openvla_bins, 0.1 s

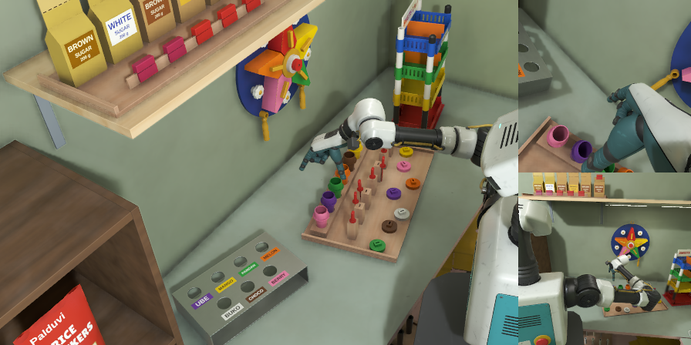R 175 -3 1617, -1 80 61, -95 -21 25, 72, tips 15 -12 123, 15 105 124, 6 44 74, -10 40 66, -21 39 60. Base. Camera 1250, -10 -76 -65

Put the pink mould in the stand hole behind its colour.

128 135 128 129 131 127 158 128 137 130 128 114 129 128 128 128 128 128 128 128 128 128 128 128 128
